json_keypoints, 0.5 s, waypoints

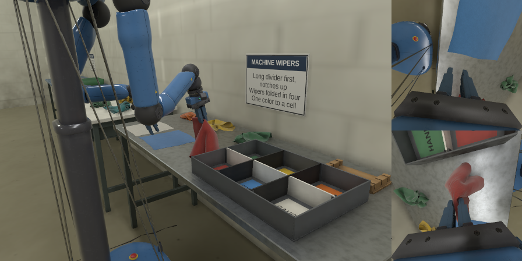R 425 -56 184, 24 0 -97, -97 1 -24, 12. L 268 153 113, 35 -1 -94, 94 -1 35, 22. Base. Camera -264 -1117 512, 50 82 -29, 85 -53 -5
{"right": {"points": [396.2, -55.7, 300.5, 441.0, -55.9, 188.0, 410.0, -55.7, 180.2]}, "left": {"points": [226.5, 153.5, 225.6, 287.6, 152.7, 120.3, 248.5, 152.9, 105.8]}, "base": [0.0, 0.0, 0.000]}

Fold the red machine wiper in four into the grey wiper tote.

{"right": {"points": [431.7, -40.3, 276.1, 468.1, -40.2, 160.9, 440.0, -40.0, 155.5]}}
